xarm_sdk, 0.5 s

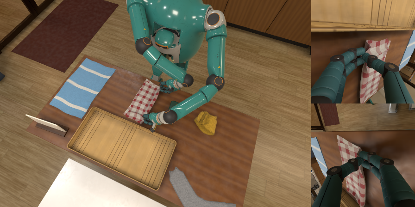R 324 71 830, 0 -62 -79, -2 79 -62, 0, tips 0 -7 144, 12 0 146, -12 3 146. L 570 71 829, 2 -60 -80, 0 -80 60, 0, tips 0 5 144, 12 -4 146, -12 -2 146. Base. Camera 913 292 1878, -40 -18 -90, -42 91 0
right.set_servo_cartesian([324.4, 70.9, 830.2, -142.0, -0.6, -179.1])
right.set_gripper_position(0)
right.move_thumb(0.0, -6.8, 144.1)
right.move_index(11.5, -0.2, 146.1)
right.move_middle(-11.5, 3.2, 145.9)
left.set_servo_cartesian([569.6, 71.5, 828.9, 142.8, -0.9, 0.9])
left.set_gripper_position(0)
left.move_thumb(0.0, 5.3, 143.8)
left.move_index(11.5, -3.6, 146.4)
left.move_middle(-11.5, -2.0, 145.6)
base.move(0.0, 0.0, 0.0)

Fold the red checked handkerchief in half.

right.set_servo_cartesian([324.7, 90.7, 858.1, -149.4, -1.9, -176.1])
right.set_gripper_position(165)
right.move_thumb(0.0, -22.0, 145.5)
right.move_index(11.5, 21.1, 146.5)
right.move_middle(-11.5, 20.2, 146.5)
left.set_servo_cartesian([568.6, 91.1, 856.9, 150.1, 0.4, 4.1])
left.set_gripper_position(168)
left.move_thumb(0.0, 22.3, 146.1)
left.move_index(11.5, -20.9, 146.8)
left.move_middle(-11.5, -20.9, 147.0)
base.move(0.0, -0.1, 0.0)
